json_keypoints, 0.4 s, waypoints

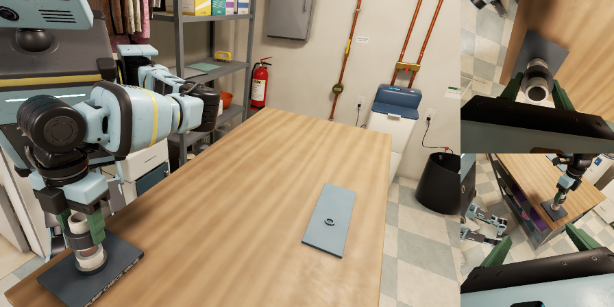R 402 -232 1111, 7 76 -64, 93 18 31, 110. L 540 50 954, 0 0 -100, 70 72 0, 57. Base. Camera 971 118 1328, -78 40 -49, 43 90 5
{"right": {"points": [393.7, -324.1, 1187.6, 341.2, -244.3, 1090.2, 462.3, -220.6, 1131.0]}, "left": {"points": [539.9, 50.8, 1074.1, 567.1, 77.9, 954.1, 513.7, 22.8, 954.1]}, "base": [0.0, 0.0, 0.000]}

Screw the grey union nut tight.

{"right": {"points": [393.4, -324.0, 1187.7, 340.9, -244.2, 1090.3, 462.0, -220.5, 1131.1]}, "left": {"points": [538.7, 50.4, 1073.3, 574.6, 77.3, 953.6, 504.6, 24.4, 952.9]}, "base": [-0.1, -0.3, 0.000]}
